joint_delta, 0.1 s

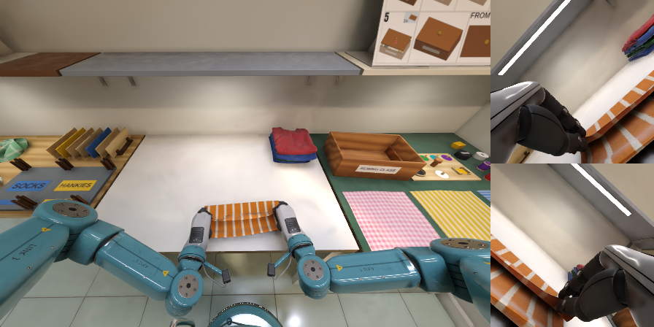R joints 49 41 -103 122 -45 -82 102, 433 -108 817, 63 9 -77, 77 11 63, 0, tips 16 37 125, 21 50 126, 4 49 125. L joints 65 30 -125 123 -34 -109 116, 409 121 817, 63 2 -77, -77 -3 -64, 0, tips 14 -36 126, 21 -49 125, 5 -50 125. Torso joints 281. Base. Head 0 46. Camera 159 0 1338, 70 0 -72, 0 -100 0

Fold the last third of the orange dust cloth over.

R495497496493487497504501t504535483i497477488m501488493 L490503500492482506500500t505462482i498520490m500511493 E500499
